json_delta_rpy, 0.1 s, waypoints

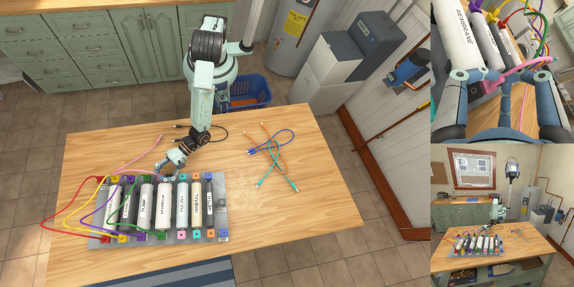R 594 -354 89, 51 -81 -30, -77 -58 28, 8, tips 0 -15 133, 9 8 132, -2 10 131. Base. Camera 884 -197 937, -42 12 -90, 19 98 4

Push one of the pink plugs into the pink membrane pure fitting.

{"arm": {"position": {"x": -1.5, "y": 2.2, "z": -16.3}, "rotation": {"roll": 1.4, "pitch": 0.9, "yaw": 0.0}, "grip": 0.10, "thumb": {"thumb_x": 0.0, "thumb_y": 23.5, "thumb_z": -19.9}, "index": {"index_x": -25.1, "index_y": -16.5, "index_z": -27.9}, "middle": {"middle_x": 18.1, "middle_y": -18.5, "middle_z": -26.1}}, "base": {"forward": -0.1, "left": -0.8, "turn_left": 0.0}}
